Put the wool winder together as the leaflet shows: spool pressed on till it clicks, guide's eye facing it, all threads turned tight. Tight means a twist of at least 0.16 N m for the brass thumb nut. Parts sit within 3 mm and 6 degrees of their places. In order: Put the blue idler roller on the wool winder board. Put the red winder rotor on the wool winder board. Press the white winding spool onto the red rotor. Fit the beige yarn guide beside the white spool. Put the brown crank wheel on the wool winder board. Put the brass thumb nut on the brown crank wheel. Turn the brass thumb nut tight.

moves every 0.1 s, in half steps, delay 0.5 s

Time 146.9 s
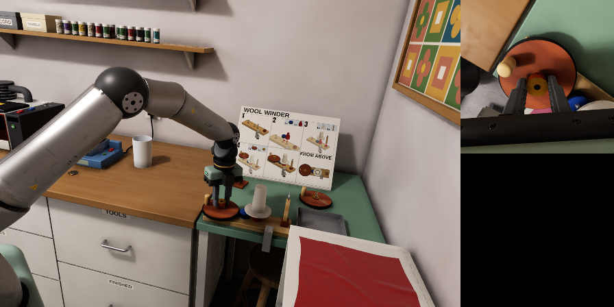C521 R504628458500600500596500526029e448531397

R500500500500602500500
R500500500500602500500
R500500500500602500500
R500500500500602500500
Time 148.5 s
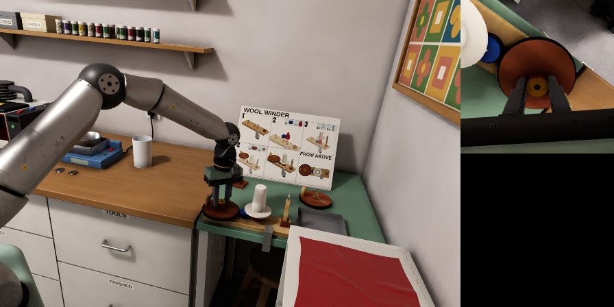C521 R504628458500600500403500475029e432533416

R500498500500596500500
R500498500500560500500
hold
hold
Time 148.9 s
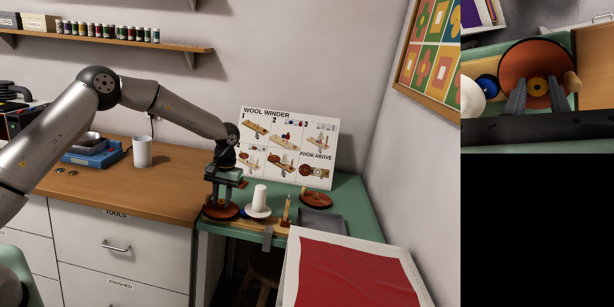C521 R504628458500600500414500551029e428535421

hold
hold
hold
hold
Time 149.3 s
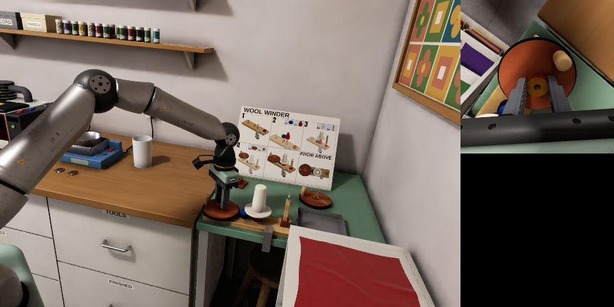C521 R504628458500600500454500589029e426537424

R500496500
hold
hold
R500496500500500500511
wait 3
R498502499500476500500
R498502499500436500500
R501500498500408500500
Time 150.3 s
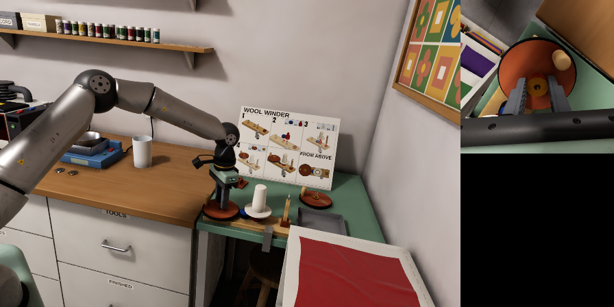C521 R504627458500600500454500589040e426537424

R503500499500398500500
R500500500500396500500
R499500502500396500500
R500498500500398500500
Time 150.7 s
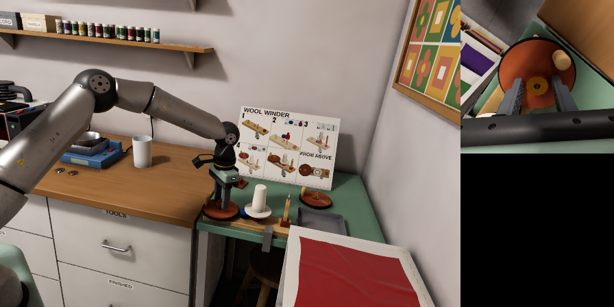C521 R504627458500600500442500581040e427536422

R500500500500398500500
R500500500500398500500
R500500500500398500500
R500498500500398500500
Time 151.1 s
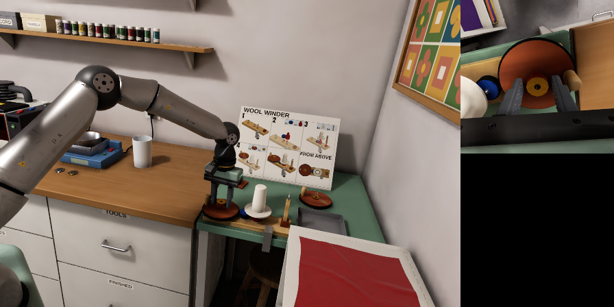C521 R504627458500600500401500517040e431533417

R500500500500398500500
R500500500500398500500
R500500500500398500500
R500500500500398500500
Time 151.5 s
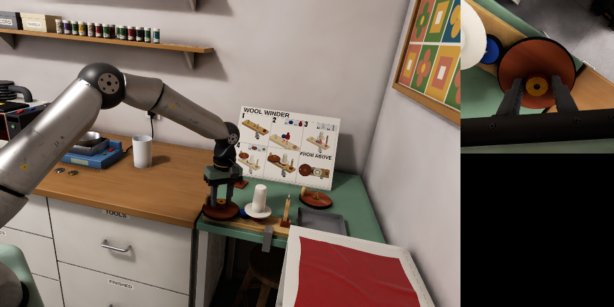C521 R504627458500600500418500442040e435531412

R500500500500398500500
R500500500500398500500
R500500500500398500500
R500500500500398500500
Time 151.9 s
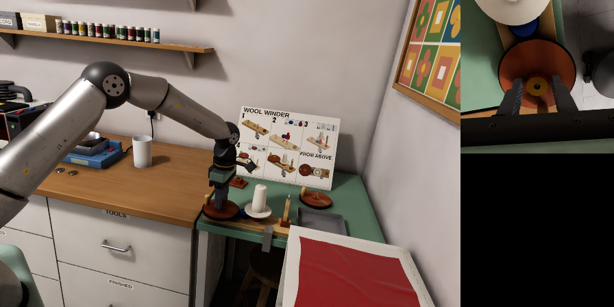C521 R504627458500600500483500401040e439530408

R500500500500398500500
R500500500500398500500
R500500500500398500500
R500500500500396500500
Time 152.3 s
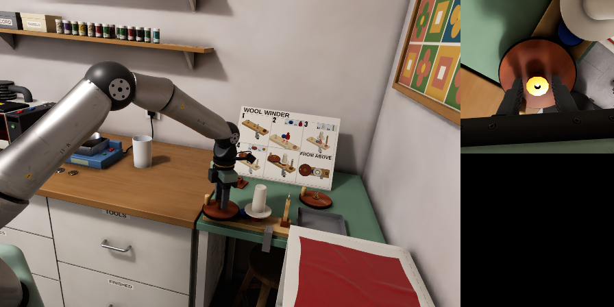C521 R504627458500600500558500419040e443530403

R500500500500396500500
R501500498500398500500
R500500500500398500500
R500500500500398500500
